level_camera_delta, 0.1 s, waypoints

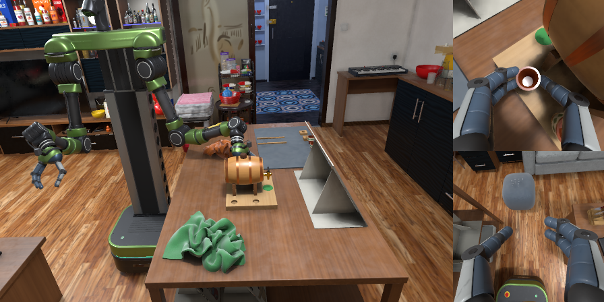R -750 591 985, 4 73 -68, -100 2 -4, 52, tips 0 -35 146, 12 34 147, -12 34 147. L 81 698 1183, 49 76 -43, -69 4 -72, 30, tips 0 24 145, 12 -23 146, -12 -23 146. Base. Camera 1552, -3 44 90, 100 6 0

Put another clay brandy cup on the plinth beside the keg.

R500500500500499500501t500500500i500500500m500500500 L500502501499500500486t500499500i500501500m500501500 B500500500
